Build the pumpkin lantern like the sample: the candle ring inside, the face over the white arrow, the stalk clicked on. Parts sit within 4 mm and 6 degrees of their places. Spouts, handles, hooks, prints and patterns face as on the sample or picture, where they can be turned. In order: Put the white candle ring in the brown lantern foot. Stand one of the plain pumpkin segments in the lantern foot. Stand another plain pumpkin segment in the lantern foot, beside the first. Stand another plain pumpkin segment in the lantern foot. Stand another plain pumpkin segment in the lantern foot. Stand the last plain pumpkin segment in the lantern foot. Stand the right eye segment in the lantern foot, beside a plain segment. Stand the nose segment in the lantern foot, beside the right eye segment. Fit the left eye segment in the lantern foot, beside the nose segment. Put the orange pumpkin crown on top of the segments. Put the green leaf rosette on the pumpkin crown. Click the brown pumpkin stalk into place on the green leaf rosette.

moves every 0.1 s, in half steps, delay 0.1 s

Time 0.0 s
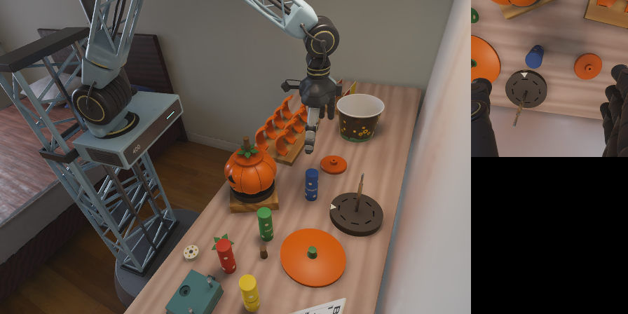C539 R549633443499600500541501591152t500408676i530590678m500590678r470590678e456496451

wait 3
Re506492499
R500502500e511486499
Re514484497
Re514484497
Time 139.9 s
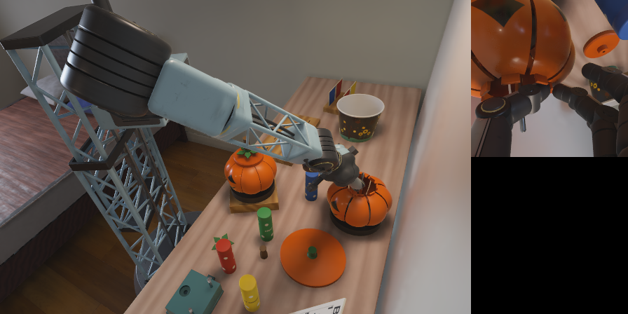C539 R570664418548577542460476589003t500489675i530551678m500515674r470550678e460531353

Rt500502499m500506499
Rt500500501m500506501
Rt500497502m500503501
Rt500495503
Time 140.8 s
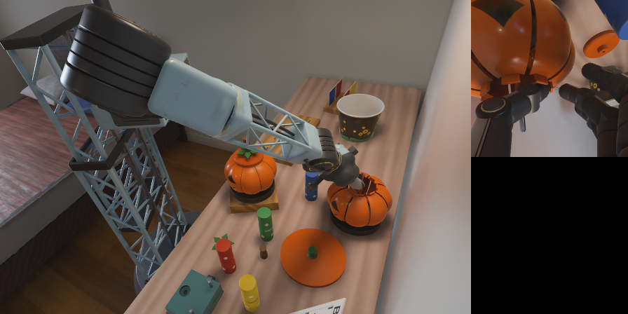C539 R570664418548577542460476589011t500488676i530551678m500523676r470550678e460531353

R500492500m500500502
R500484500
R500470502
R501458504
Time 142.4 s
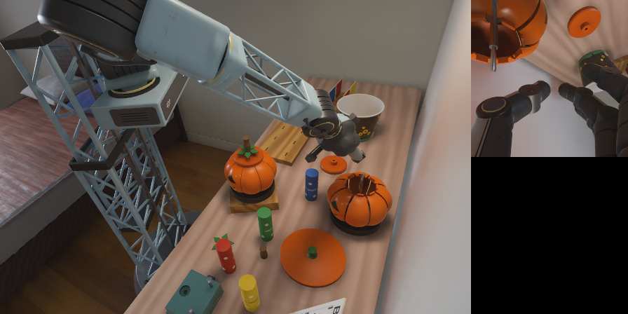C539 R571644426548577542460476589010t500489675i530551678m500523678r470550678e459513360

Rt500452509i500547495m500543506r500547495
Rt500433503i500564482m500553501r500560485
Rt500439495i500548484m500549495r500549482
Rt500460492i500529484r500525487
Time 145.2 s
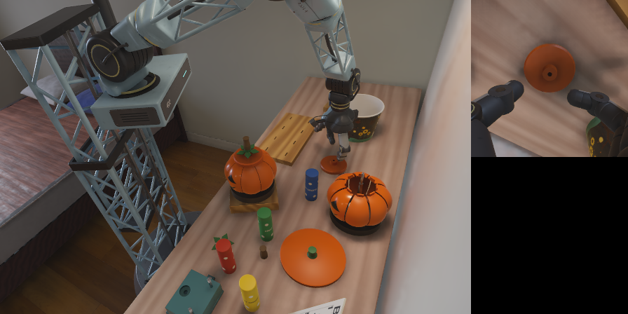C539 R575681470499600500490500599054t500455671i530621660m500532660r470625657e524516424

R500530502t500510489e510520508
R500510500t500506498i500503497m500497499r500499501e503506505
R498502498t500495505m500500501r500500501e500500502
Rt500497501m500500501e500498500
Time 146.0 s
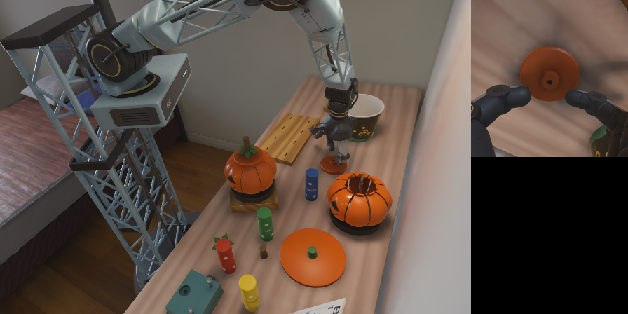C539 R575687470500600500489500599041t500466659i530620661m500530661r470623658e527522425

R498528502t500502500r500502498
R498538502
R498536502
R500528500t500501500
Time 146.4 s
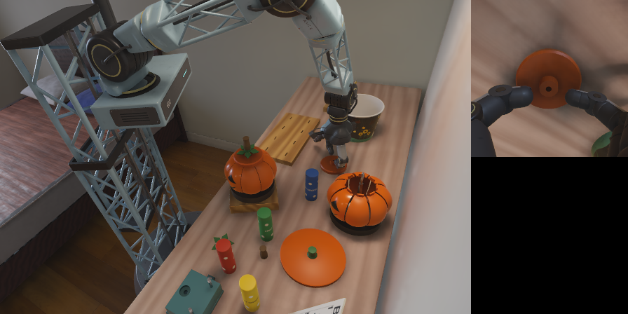C539 R575693470500600500489500599039t500468658i530620661m500530661r470623659e528526426

R500522500r500503497
R500516500
R500510500
hold
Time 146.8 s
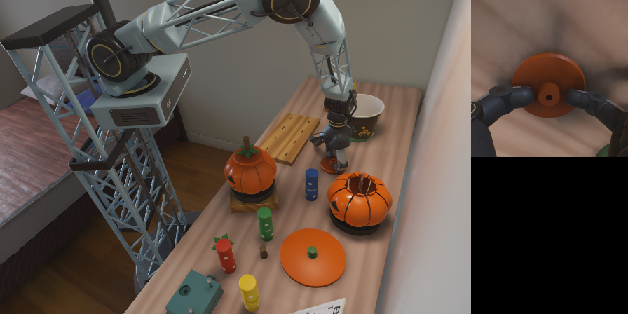C539 R575697470500600500489500599038t500468658i530620661m500530660r470623659e530529428

hold
Rt500502500m500497500r500502498
Rt500506500m500495500
Rt500509500
Rt500504500m500495500
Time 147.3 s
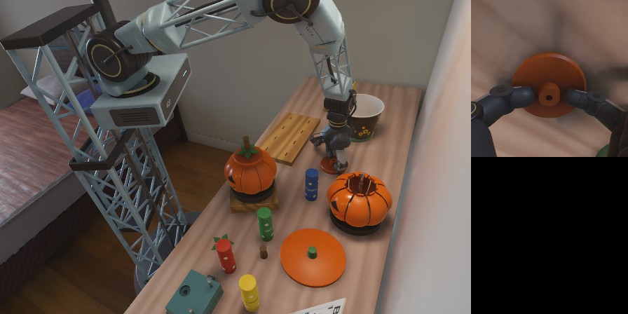C539 R575697470500600500489500599034t500470658i530620661m500528660r470622660e530529428

Rt500502500m500495500
Rt500501500m500495500
hold
Rt500503500m500501500
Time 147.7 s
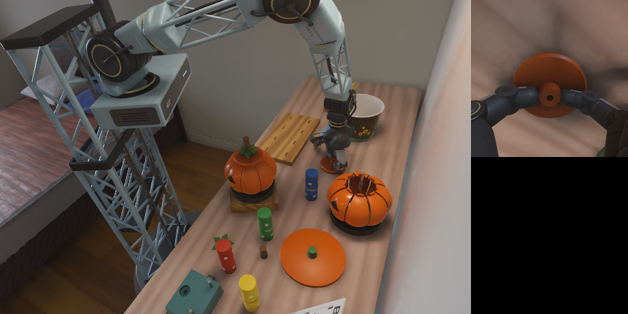C539 R575697470500600500489500599024t500475657i530620661m500522660r470621660e530529428

Rt500499500m500499500
Rt500504498i500502498m500490496r500501499
Rt500509495i500498501m500481491r500497502
Rt500511494i500495504m500480489r500493505
R500498500t500512495i500494505m500482491r500493506
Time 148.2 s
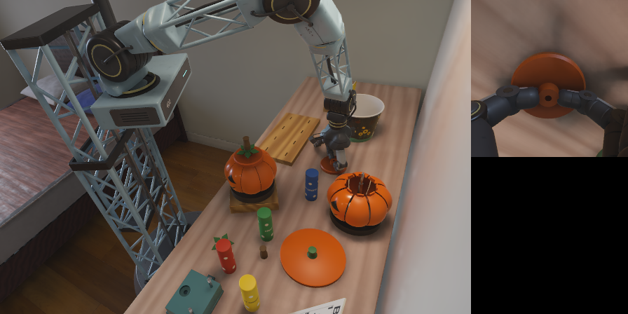C539 R575698470500600500489500599018t500476656i530616664m500518659r470617663e530530428

R500492500t500510497i500495503m500485493r500495503
R500482500t500508498i500497502m500488495r500498501
R500472500t500506498i500497502m500489495r500497502e492482490
R500468500t500505498i500494504m500491496r500493504e489478488
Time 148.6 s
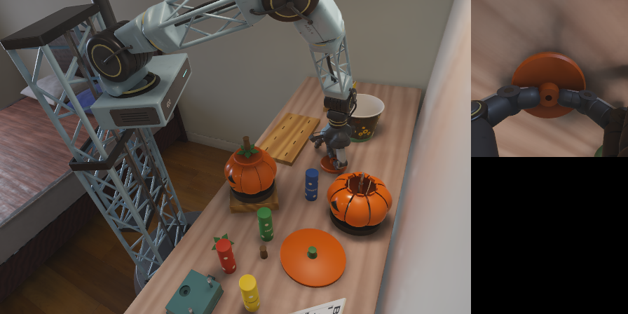C539 R575695470500600500489500599018t500477657i530610669m500519660r470609669e530528428

R500474500t500503499i500495503m500494497e492484494
R500482500t500502499m500496498r500496503e495490495
R500490500t500501499m500496498r500497501
Ri500501499m500496498r500500499
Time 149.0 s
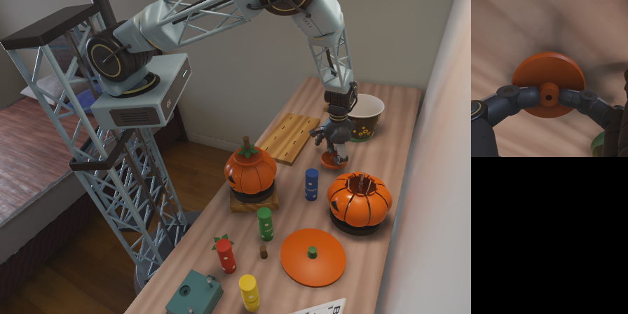C539 R575690470500600500489500599019t500476657i530604672m500519660r470604673e528525426

Rr500505497
Rt500503499r500501499
R500496500i500498501m500495498r500498501
R500490500t500504499i500496502r500498501
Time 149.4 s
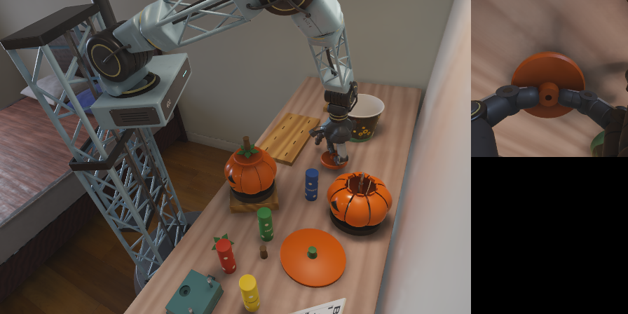C539 R575690470500600500489500599020t500476657i530605671m500519660r470605672e528524426

R500474500i500495502m500494498r500496502
R498446498i500495502r500495502
R498420492i500495502r500496502
R500402473t500503499r500496502
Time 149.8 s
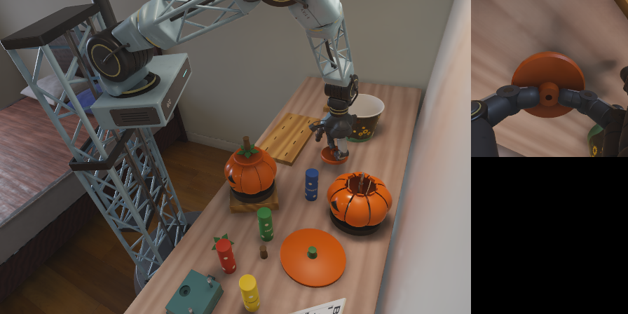C539 R575682470500600500489500599019t500476657i530599674m500519660r470599674e526520425

R501396449i500499501m500495497r500499500e444434445
R502394411t500502499i500502499m500495498r500501499e429438424
R502394383i500505498m500496498r500505498e419442414
R503398370i500506497r500506497e415448413
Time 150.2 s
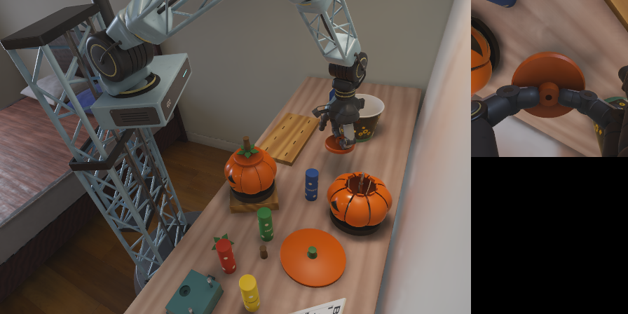C539 R575660456500600500489500599020t500476658i530599674m500519660r470598674e514505415

R505410368i500506497r500505497e418462418
R504438366r500504498
R505470368
R503504378502500502500
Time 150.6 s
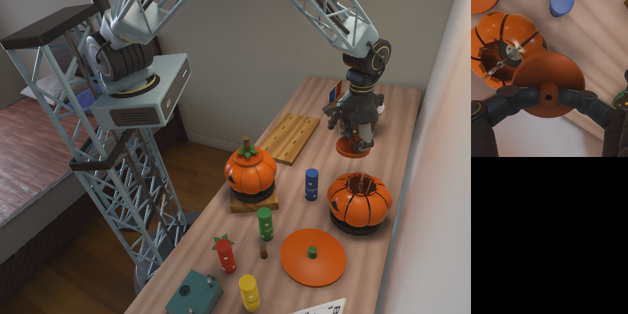C539 R576643429500600501489499599020t500476658i530605671m500519660r470605671e497496398

R504524399r500499500
R502528436r500500499
R502520471m500495498r500499500
R502510489
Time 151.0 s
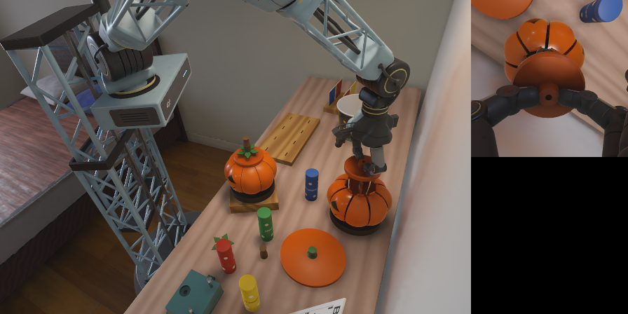C539 R576648411499600503489497599020t500476658i530605671m500519660r470605671e492501388

R501504494
R499502496
hold
hold
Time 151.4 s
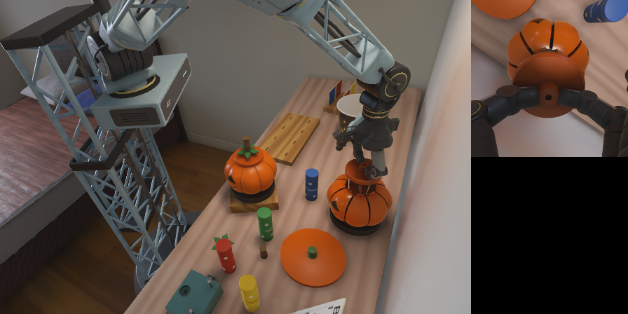C539 R576649410499600502489498599020t500476658i530605671m500519660r470605671e492503387

hold
R500506500
R500510500e503510495
R500512500e503510495
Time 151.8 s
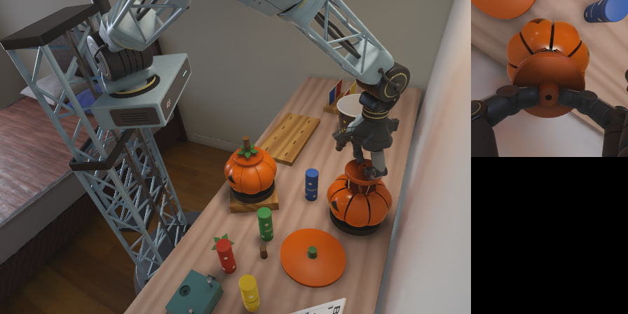C539 R576650410499600502489498599020t500476658i530605671m500519660r470605671e492503387

R500512498e503508497
R500512500e504508499
R500512500e504506499
Re502504500
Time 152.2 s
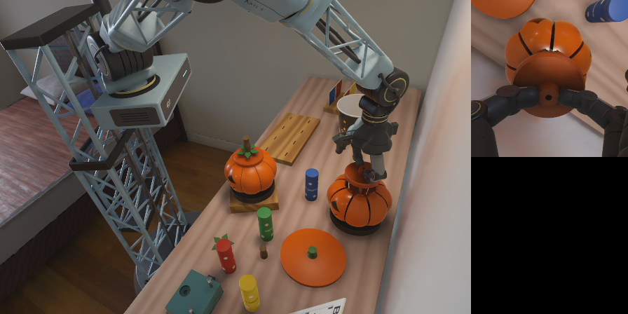C539 R576652410499600502489498599020t500476658i530605671m500519660r470605671e493505386

hold
hold
hold
R500510502
R500522500
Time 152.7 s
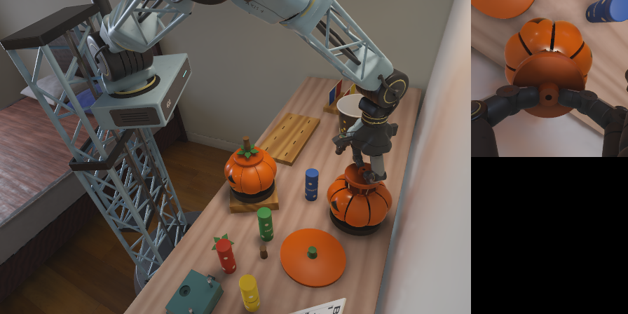C539 R576653410499600502489498599020t500476658i530605671m500519660r470605671e493505386

R500528500
R500526500
R498522502
R500518500
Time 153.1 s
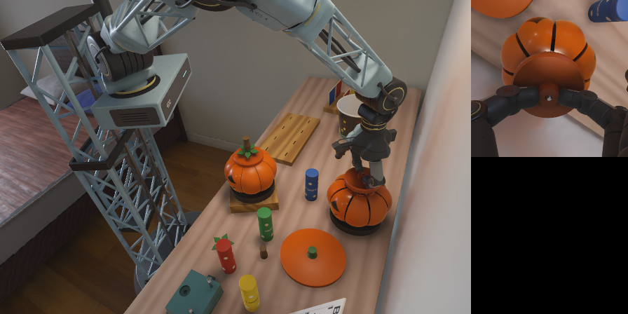C539 R576657410499600502489498599020t500476658i530605671m500519660r470605671e495508386

R500514500
R500512500
R500510500
R500506500
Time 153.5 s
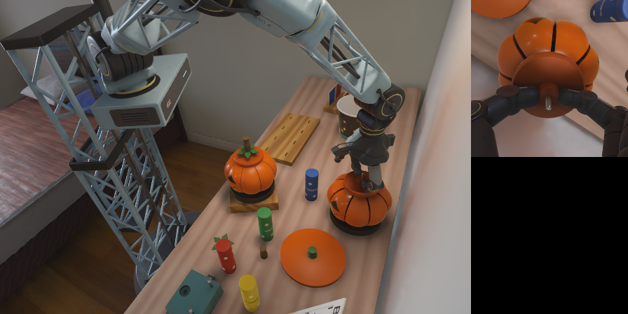C539 R576661410499600502489498599020t500476658i530605671m500519660r470605671e497511386

R500504500
hold
hold
Rt500502500i500499500m500496498
Rt500501500i500499500m500499500
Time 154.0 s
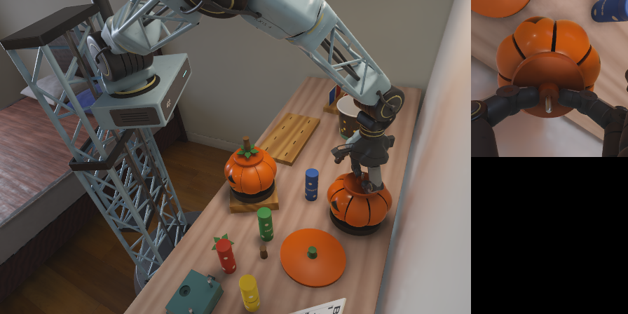C539 R576662410499600502489498599020t500476657i530605671m500519660r470605671e497511386

Rt500499500i500501500m500501500
Ri500501500
Rt500498500m500501500
Rm500501500
Rt500496500m500503500
Rt500494500m500505500
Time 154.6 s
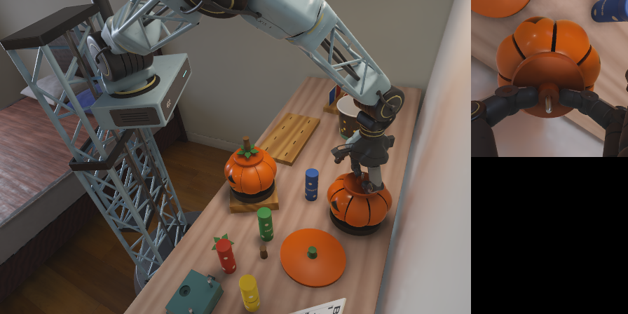C539 R576662410499600502489498599023t500475657i530605671m500521660r470605671e497511386

Rm500506500
Rt500495500
R500500500m500504501
R500494500t500498501
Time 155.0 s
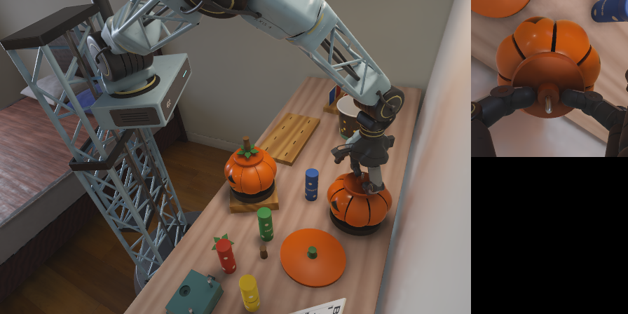C539 R576662410499600502489498599032t500470657i530605671m500526660r470605671e497511386

R500488500m500501501
R500478500t500502501i500506496r500507496
R500470500t500504500i500513491m500499499r500513492e487484497
R500466500i500514490r500514490e485482497
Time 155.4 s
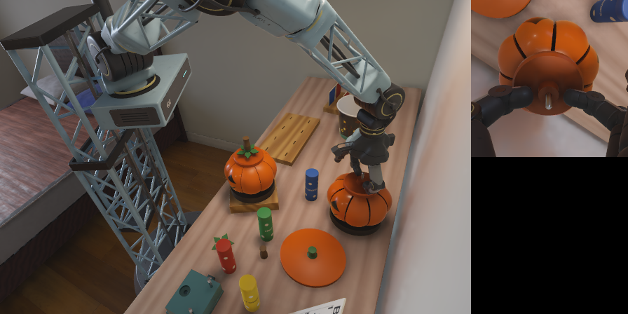C539 R576660410499600502489498599036t500468658i530606671m500528661r470606670e496510386

R500468500i500512491r500512491e487482499
R500476500i500508493m500499500r500508493e490486500
R500482502e494490501
Ri500503497r500503498
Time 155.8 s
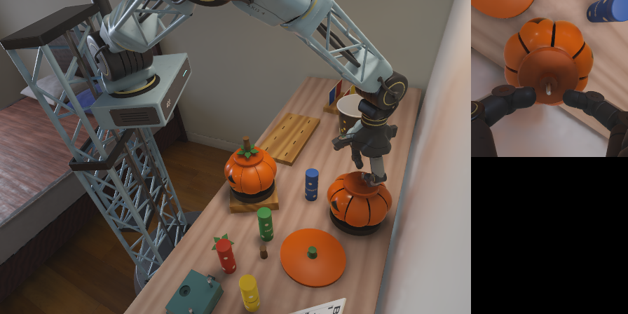C539 R576654410500600502489498599032t500471658i530621660m500527660r470622659e494506386

R500496500
hold
hold
R489490498500498500500t500497500m500503500
R475478497500494500500
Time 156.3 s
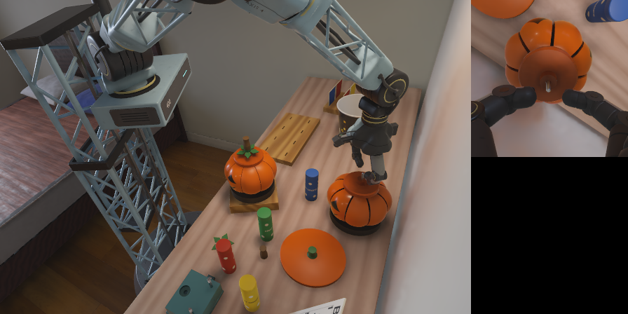C539 R576652410500600502489498599031t500472658i530624657m500526660r470625657e493505386

R445470492500484500500m500503500
R413470487500476500500
R389480482500470498500e422450474
R377492481500468498500e418456473
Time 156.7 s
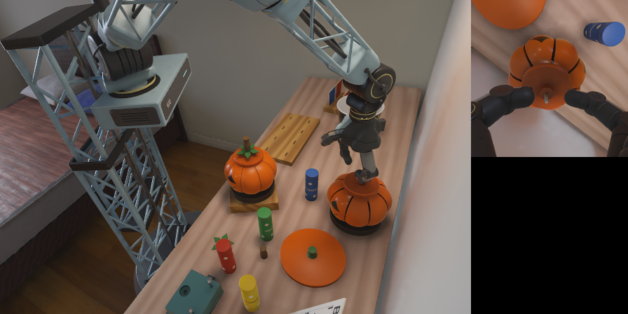C539 R565647408500600502479498598037t500469658i530624657m500529660r470625657e485497384

R373502482500466500500e421462477
R373502482500466502500e422464481
R373500482498466502500e422466483
R372500480498466500500
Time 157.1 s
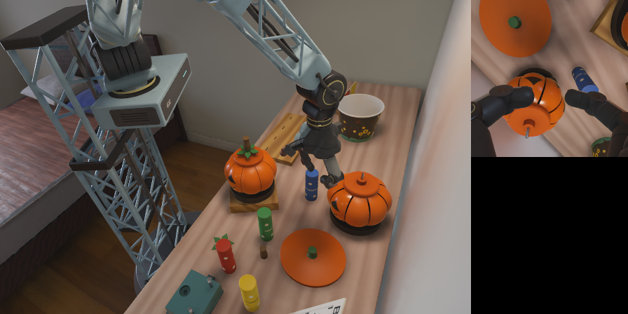C539 R539646404501600501455499589037t500469658i530624657m500529660r470625657e467488380

R372502480500466500500
R373506482500466502500
R373522482500466502500e436486488
R377540483500466502500e450502480
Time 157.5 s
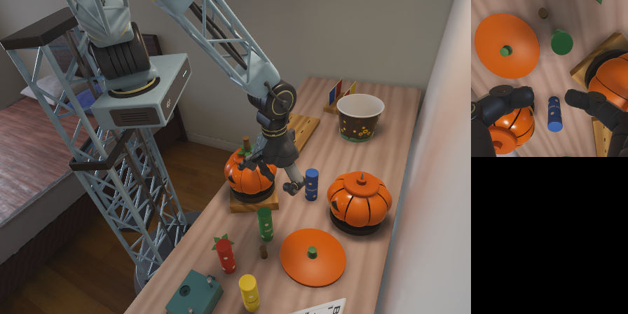C539 R512647400501600501434500575037t500469658i530624657m500529660r470625657e451480378

R385558481498470502500i500501500e469518472
R394566483498472500500e477534462
R400572486500474500500e470552449
R405574487500474500500e458566440
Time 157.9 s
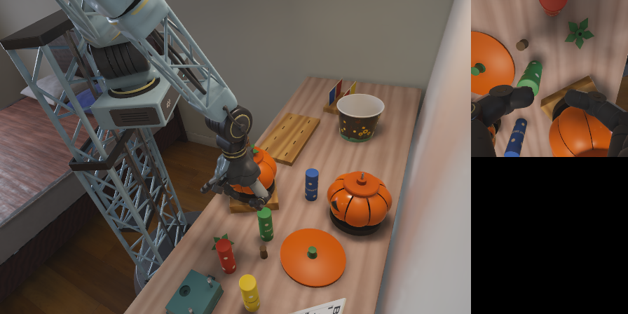C539 R487658396501600500418500558037t500469657i530625656m500529660r470625657e442484372

R411576487498476502500e448582432
R434582488498482500500
R457586493498490500500
R481582496498496500500
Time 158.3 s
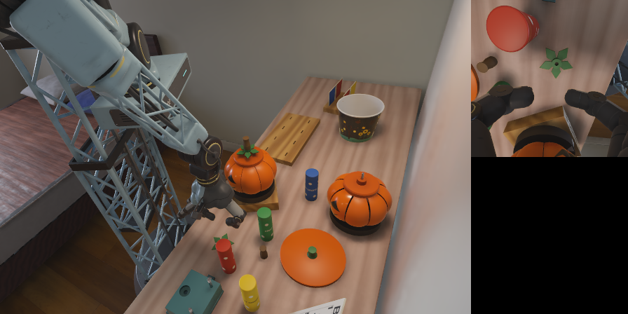C539 R468674394501600501409500542037t500469657i530625657m500529660r470625657e431501358

R496570499
R500546500e497558476
R500524500e497532488
Re499512496
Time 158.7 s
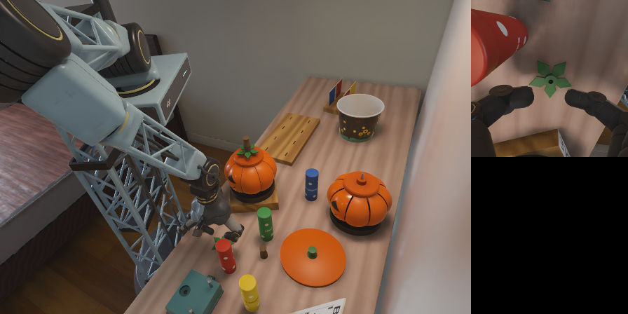C539 R466689393500600500409500541037t500469657i530625657m500529660r470625657e429519349

hold
hold
hold
R500516502
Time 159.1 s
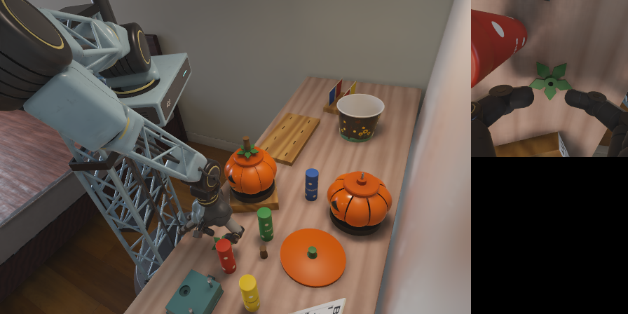C539 R466690393500600500409500541037t500469657i530625657m500529660r470625657e429520349

R499530504
R499534504e493546485
R499530504e493540487
R499524504e496534491
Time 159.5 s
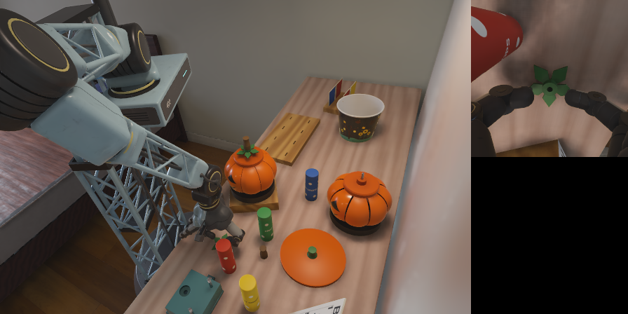C539 R465696394500600500409500541037t500469657i530625657m500529660r470625657e428526347

R500520502e501524494
R500514500e501516496
R500508500e500510498
Re500506500
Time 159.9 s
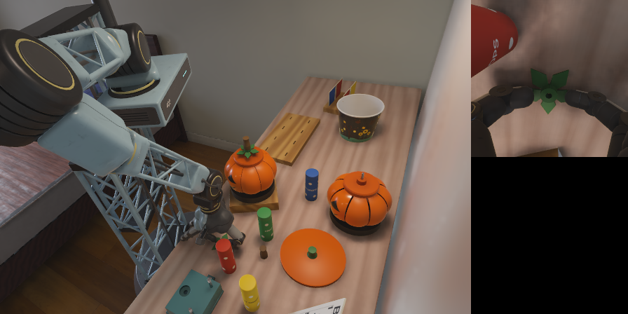C539 R465700394500600500409500541037t500469657i530625657m500529660r470625657e428532345

R502502500
Rm500501501
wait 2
Rt500502500m500500501
Rt500505500m500496501
Rt500509500m500492501
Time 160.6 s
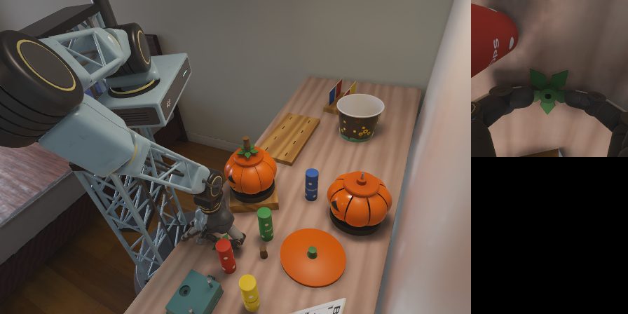C539 R466700394500600500409500541036t500469657i530625657m500529659r470625657e428532345

Rt500511500m500490501
Rt500510501m500489501
Rt500498499i500499501m500498499r500499501
Rt500501497i500496503m500492495r500494505
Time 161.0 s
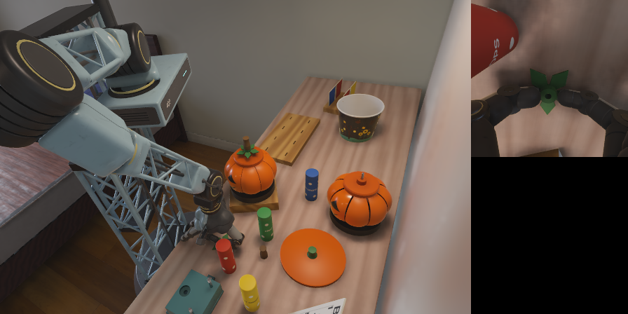C539 R466700394500600500409500541017t500478658i530625657m500519660r470625657e428532345

Rt500506494i500493506m500485489r500493506
R500500500t500509494i500493506m500484490r500492506
R500492500t500514494i500492506m500482491r500492506
R500484500t500513495i500492506r500492506
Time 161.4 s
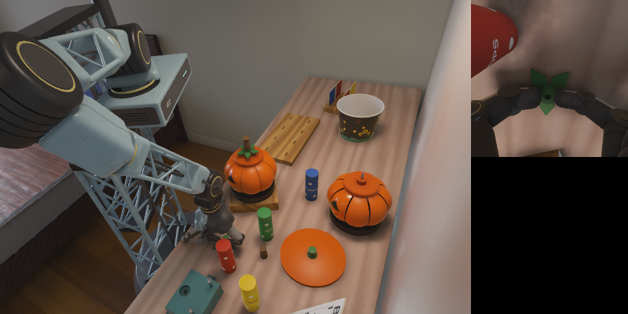C539 R465700394500600500409500541014t500478655i530620661m500516657r470619662e428533345

R500476502i500492506m500481491r500492505
R498470502t500513494i500492505m500479489r500492505
R500472500t500514494i500492505r500492505e498468509
R500480500i500493505m500478488r500492505e497476507
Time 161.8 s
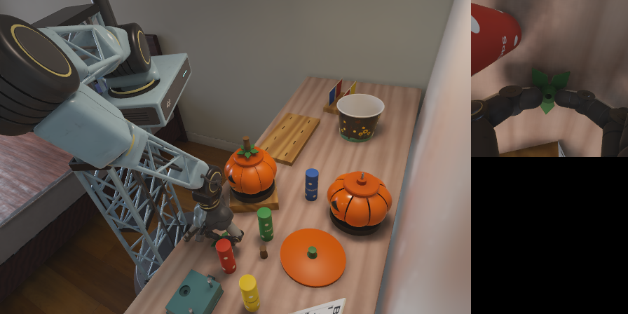C539 R465695394500600500409500541013t500479657i530610668m500516659r470609669e428527347

R500490500t500514493i500492504r500492505e501488504
Ri500495503r500492504e502494502
Ri500500499
Ri500498501
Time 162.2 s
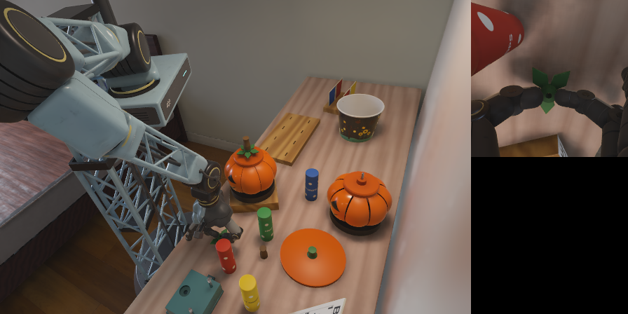C539 R466693394500600500409500541013t500480657i530600674m500516660r470600674e428524348

R500498500r500497501
R500492500t500513493i500495502
R500480500
R498456500e501446520
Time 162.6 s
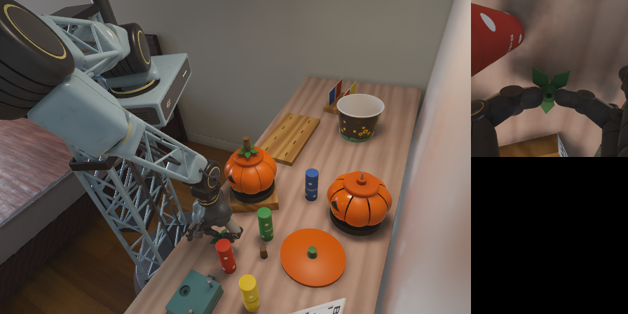C539 R466692394500600500409500541013t500480657i530598675m500516660r470595676e429523348

R502430502i500498501e499418533
R517412504500502500500e484410537
R536404506500504500500e485408542
R563404508502508502500e523402556
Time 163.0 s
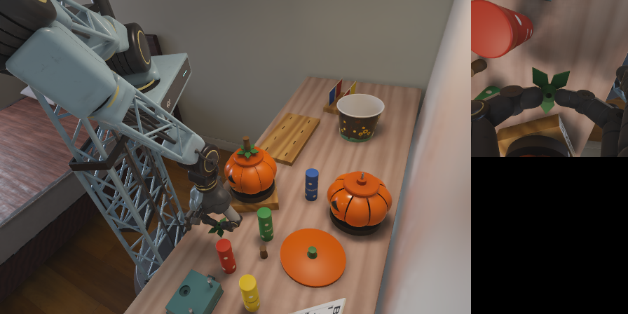C539 R468676395500600500409501542013t500480657i530595676m500516660r470594676e427508354

R589404513502512502500e557398571
R612410516500514500500e565412571
R623418517500516500500e554438557
R627438516502516500500e553474533
